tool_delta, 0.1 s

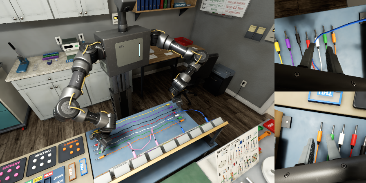R -257 857 417, -29 90 -32, -74 1 68, 27. L 348 812 765, 31 95 1, 5 0 -100, 27. Base. Camera 944, -1 64 77, 100 1 0

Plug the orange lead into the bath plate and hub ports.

R498494499501500499500 L502495501500500499500 B500500491
